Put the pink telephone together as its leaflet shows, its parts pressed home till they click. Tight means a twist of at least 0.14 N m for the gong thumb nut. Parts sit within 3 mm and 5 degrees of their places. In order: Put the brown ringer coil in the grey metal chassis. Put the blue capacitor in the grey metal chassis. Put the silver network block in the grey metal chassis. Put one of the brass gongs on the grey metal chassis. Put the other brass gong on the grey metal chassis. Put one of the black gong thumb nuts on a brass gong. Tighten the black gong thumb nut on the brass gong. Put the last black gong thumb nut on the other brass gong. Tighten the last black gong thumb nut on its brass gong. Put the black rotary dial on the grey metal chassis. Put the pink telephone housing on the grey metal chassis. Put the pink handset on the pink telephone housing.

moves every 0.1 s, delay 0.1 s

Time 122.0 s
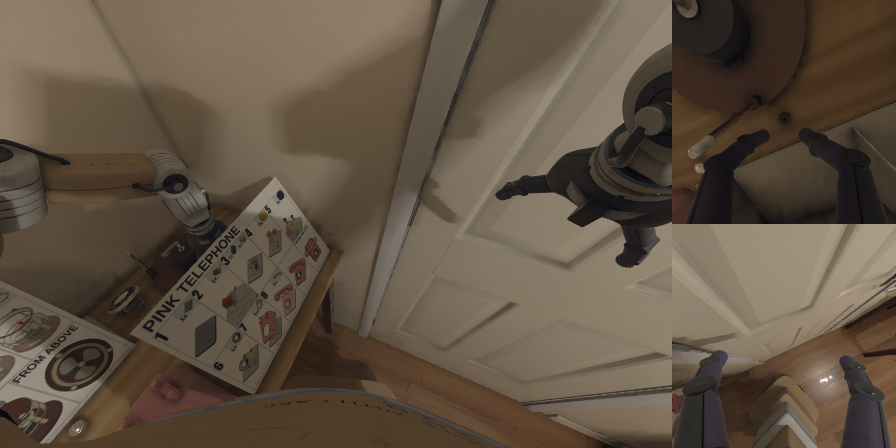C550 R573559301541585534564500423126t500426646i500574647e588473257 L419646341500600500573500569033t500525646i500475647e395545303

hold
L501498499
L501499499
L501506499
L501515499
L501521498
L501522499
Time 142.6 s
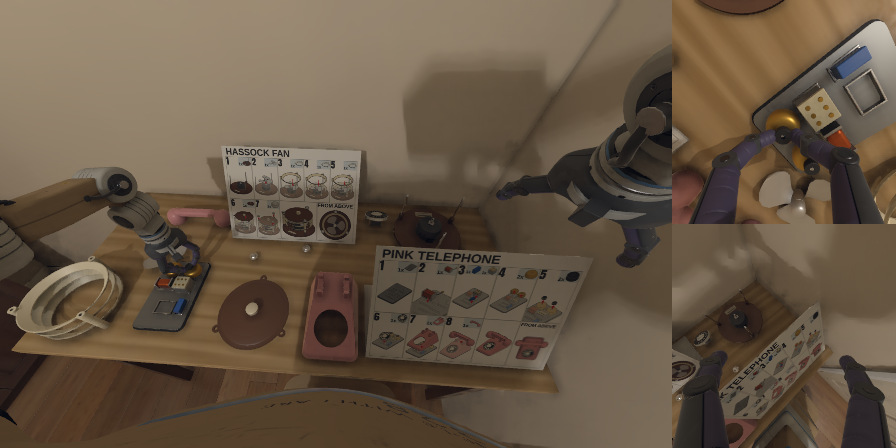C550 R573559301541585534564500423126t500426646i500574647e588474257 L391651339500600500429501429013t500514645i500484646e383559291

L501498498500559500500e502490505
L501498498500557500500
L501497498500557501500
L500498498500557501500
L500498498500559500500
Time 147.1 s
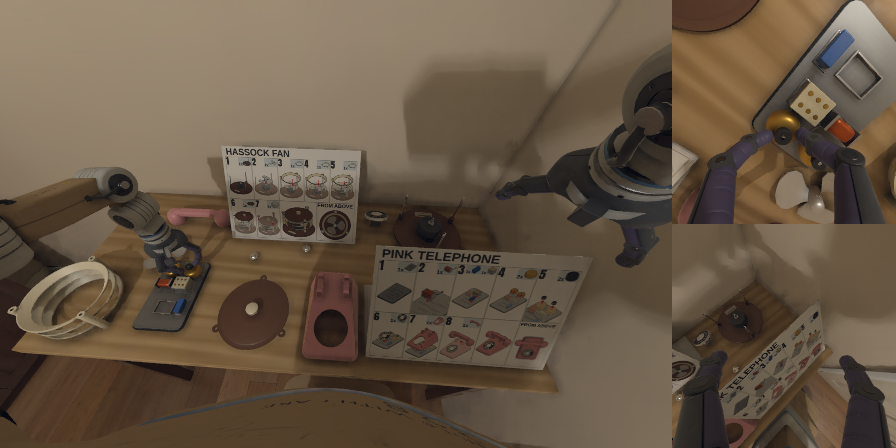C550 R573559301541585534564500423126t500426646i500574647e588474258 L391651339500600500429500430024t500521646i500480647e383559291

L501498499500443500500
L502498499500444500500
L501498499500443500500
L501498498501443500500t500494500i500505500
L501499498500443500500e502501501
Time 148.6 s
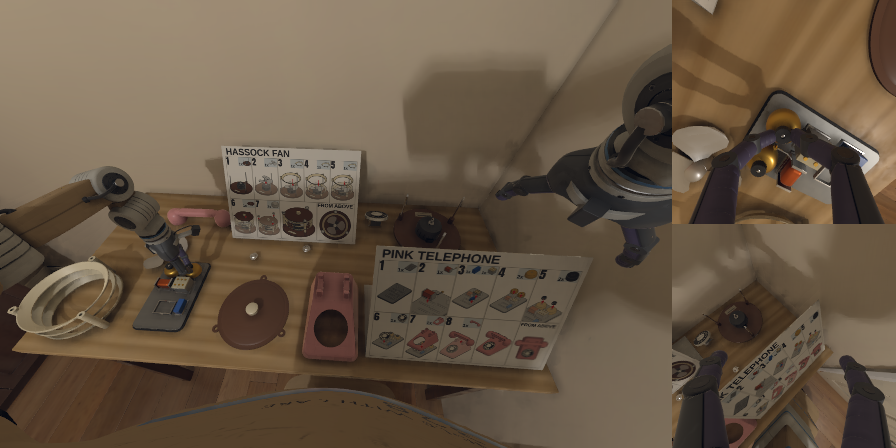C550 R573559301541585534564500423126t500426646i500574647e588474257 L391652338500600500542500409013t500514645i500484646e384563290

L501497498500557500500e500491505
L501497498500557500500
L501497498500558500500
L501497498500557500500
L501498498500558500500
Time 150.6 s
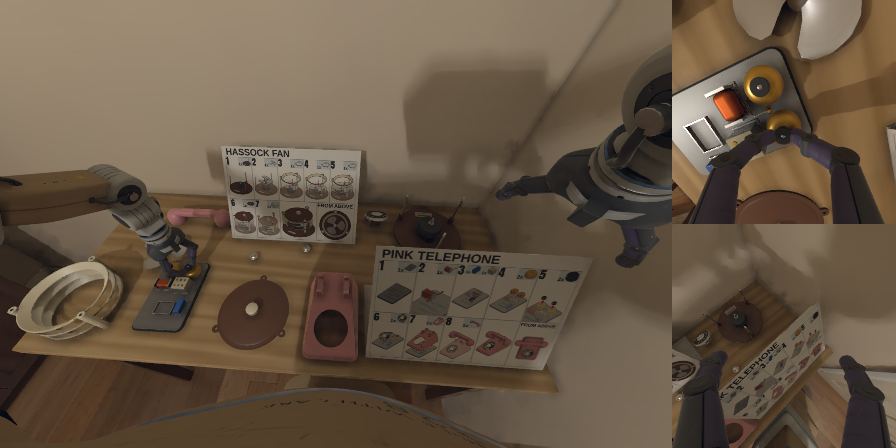C550 R573559301541585534564500423126t500426646i500574647e588474257 L391652339500600500550501587013t500514645i500484646e384549295

L501497499501558500500
L501497499501557500500t500489496i500517493
L501497499500559500500t500496499i500506498e503498502
L501497499500554500500t500501500i500499500
L501498500500536500500t500503500i500497500
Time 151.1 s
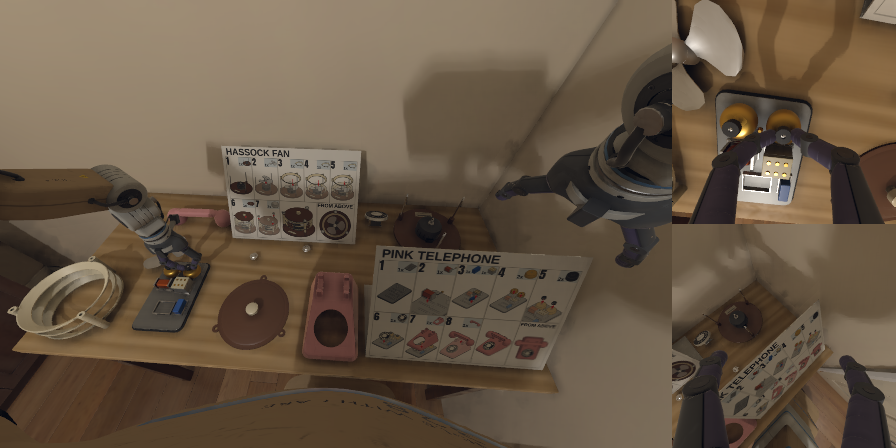C550 R573559301541585534564500423126t500426646i500574647e588474258 L391652338500600500600500502015t500515646i500484646e385545297

Lt500503500i500497500
L501498499
hold
L501498498500496500500t500501500i500499500
L501498498500477500500t500502500
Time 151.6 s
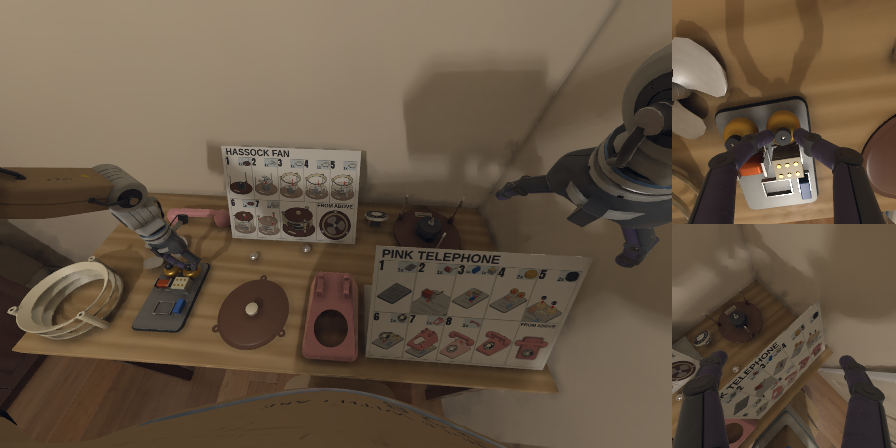C550 R573559301541585534564500423126t500426646i500574647e588474258 L391652339500600500598500481021t500519646i500481647e386545297

L500498498500456500500
L500498498500446500500
L501499498500443500500
L501499499500442501500
L501498499500441501500
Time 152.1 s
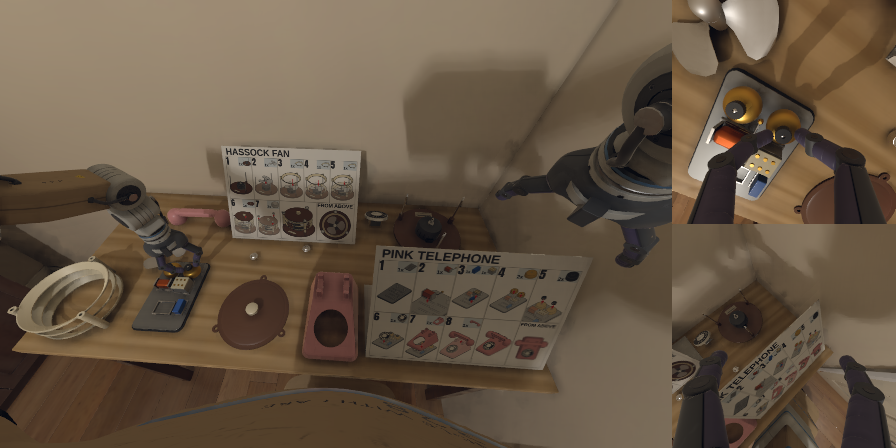C550 R573559301541585534564500423126t500426646i500574647e588474258 L391652339500600500581500558024t500520646i500480647e384548295

L501498498500443500500
L501498498500443500500
L501498498500443500500
L501498499500443500500
L500498499500442500500
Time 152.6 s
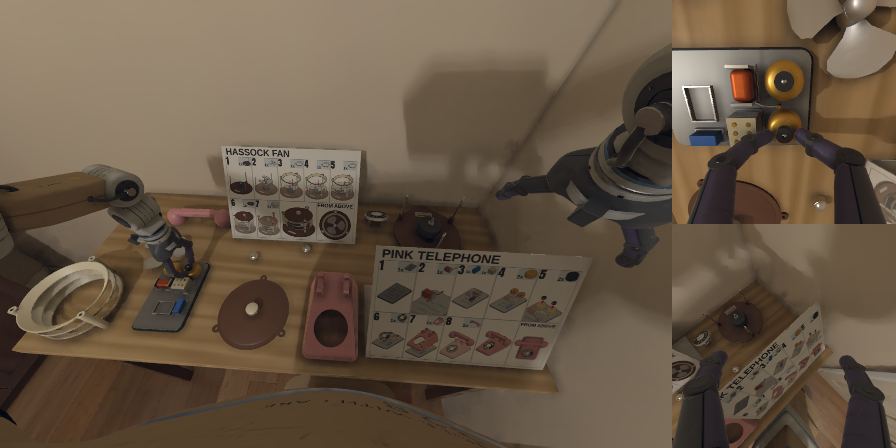C550 R573559301541585534564500423126t500426646i500574647e588474258 L391651338500600500492500600024t500520646i500480647e384552294

L500499498500443500500
L501498498500442500500
L501498498500443500500
L501498499500443500500e503504502
L501498498500442500500
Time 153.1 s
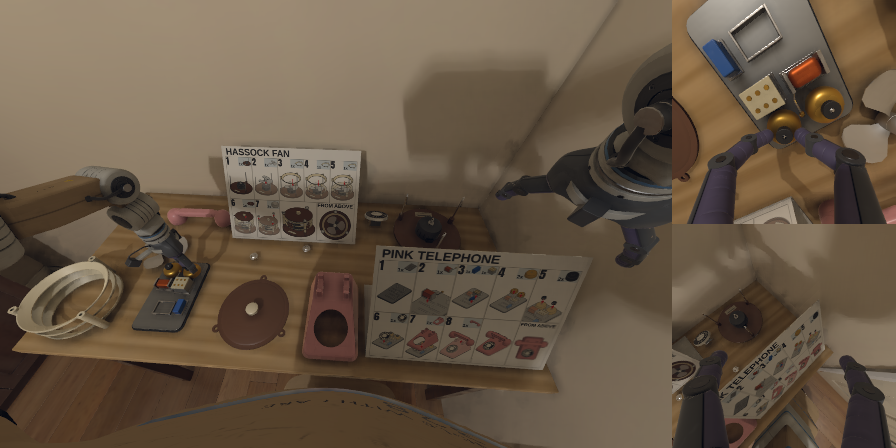C550 R573559301541585534564500423126t500426646i500574647e588474258 L391652338500600500410500544024t500520646i500480647e383556292

L501498499500443500500
L501498498500443500500
L501498498500442500500
L501498498500442500500
L500499498500443500500
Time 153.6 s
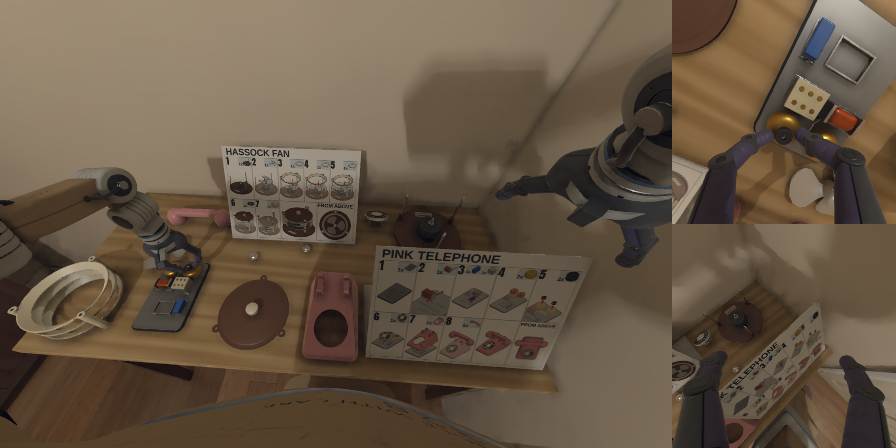C550 R573559301541585534564500423126t500426646i500574647e588474258 L391651338500600500415500447024t500520646i500480647e383559291

L501498499500441500500
L501498499500443500500
L501498499500442500500
L501498498500443500500
L501498498500443500500t500495500i500505500e502503500
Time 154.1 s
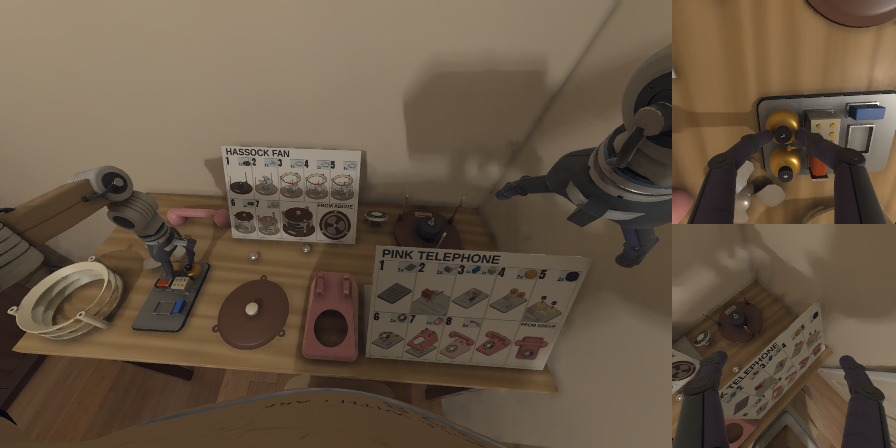C550 R573559301541585534564500423126t500426646i500574647e588474258 L391651338500600500502500400024t500520646i500480647e384563290

L501498498500442500500e501499502
L501498499500446500500t500495500i500505500
L501498499500465500500t500499500i500503499
L501498499500486500500t500494497i500510496
Lt500488495i500518492
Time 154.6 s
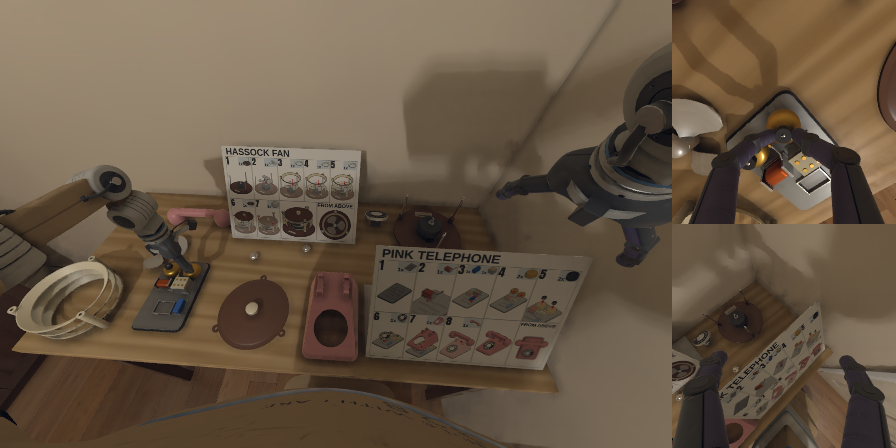C550 R573559301541585534564500423126t500426646i500574647e588474257 L391651338500600500575499434017t500517646i500483647e384564290

Lt500485493i500521490
L501498498501504501500
L501498498501523501500t500485494i500521491
L501498498500544500500
L501497499500556500500t500486494
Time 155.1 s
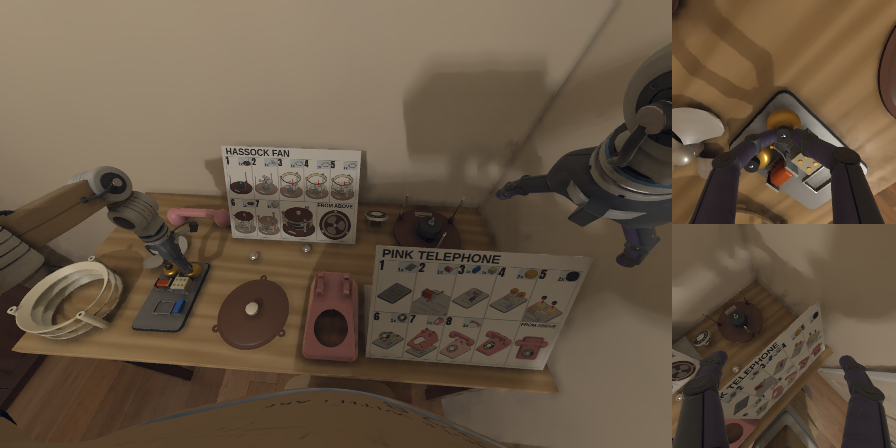C550 R573559301541585534564500423126t500426646i500574647e588474257 L391652338500600500560500420013t500515645i500485646e384564289

L501497499500558500500e500490505
L501498499500558500500
L501498498500558500500
L501498498500557500500
L501498498500558500500
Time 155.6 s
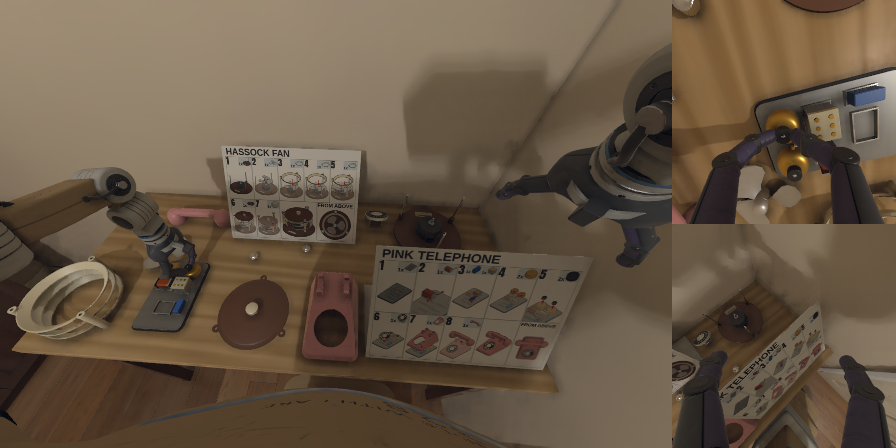C550 R573559301541585534564500423126t500426646i500574647e588474257 L391652338500600500463500407013t500514645i500484646e383560290

L501498498500558500500
L501497498500558500500
L501498498500558501500
L501498498500558501500
L501498498500558500500
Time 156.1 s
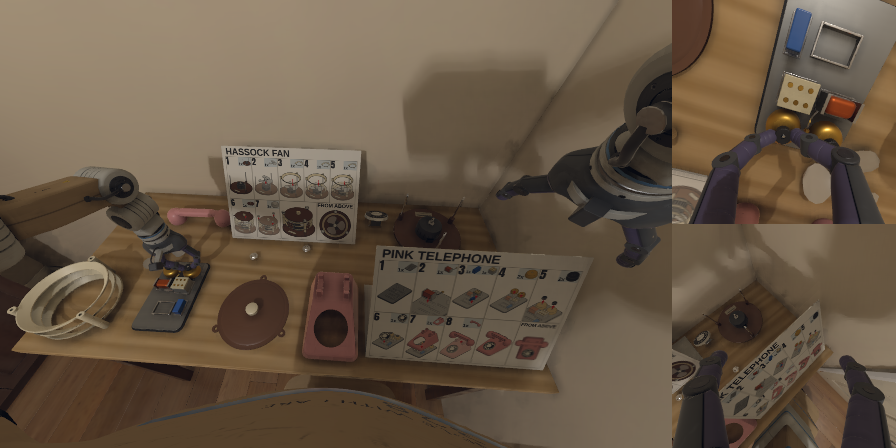C550 R573559301541585534564500423126t500426646i500574647e588474257 L391652338500600500401500483013t500514645i500484646e383557291

L501498498500559500500
L501498497500558501500e503490506
L501497497500558501500
L500497498500557501500
L500498498500558500500
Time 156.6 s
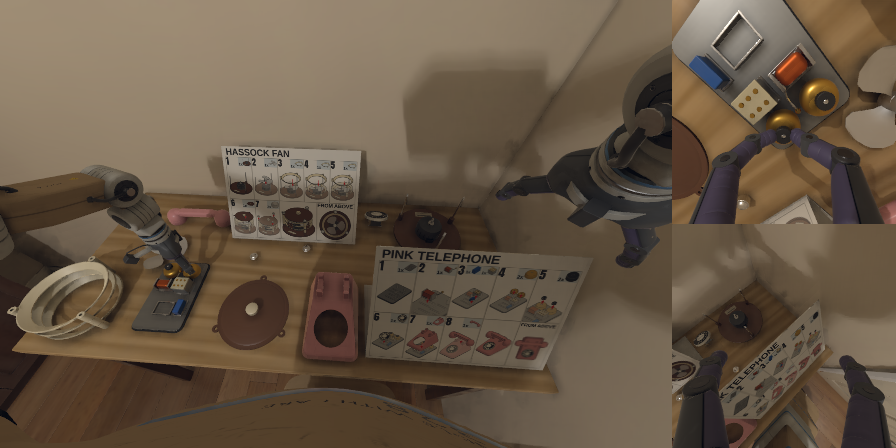C550 R573559301541585534564500423126t500426646i500574647e588474257 L391652338500600500435500576013t500515645i500485646e383553293

L500498498500558500500
L500498498500558500500
L500498498501557501500
L500497498501557501500
L500498499500557501500
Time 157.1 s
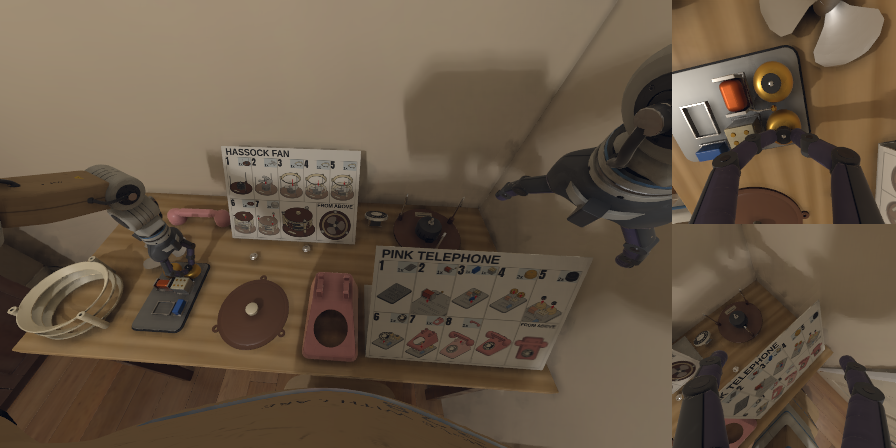C550 R573559301541585534564500423126t500426646i500574647e588474257 L391652338500600500533500595013t500515645i500485646e384549295

L500498499500557500500
L500497499500557500500
L500498499501557500500t500489496i500516494
L500498499501558501500t500496498i500505498
L500497499501553501500t500501500i500499500
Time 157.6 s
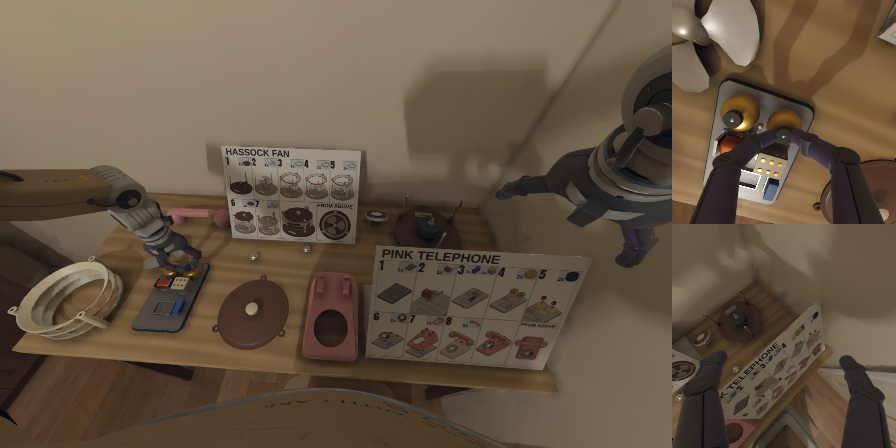C550 R573559301541585534564500423126t500426646i500574647e588474258 L391652338500600500598500522014t500515646i500485646e385545296

L501498499500535500500t500503500i500497500
L501498500500514500500t500503500i500496500
hold
hold
L501498498500477500500
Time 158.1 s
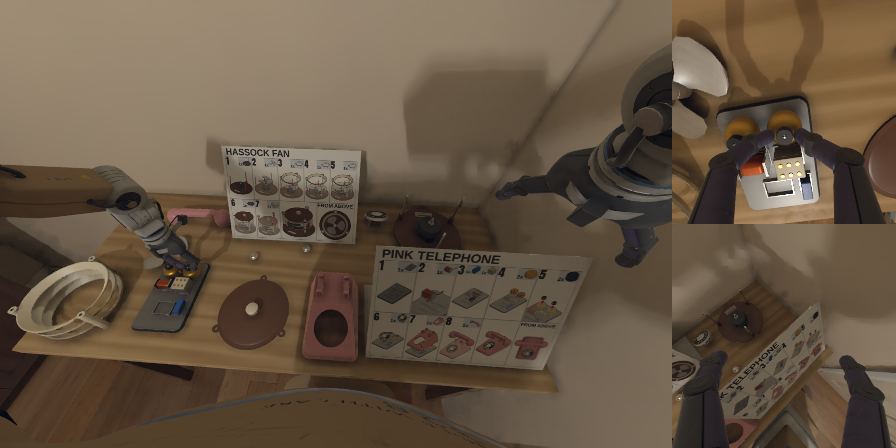C550 R573559301541585534564500423126t500426646i500574647e588474258 L391652338500600500598500480022t500519646i500481646e386543297

L501498498500454500500t500501500i500499500
L501498498500442500500
L501498499500443500500
L501498499500443500500
L500498499500442500500
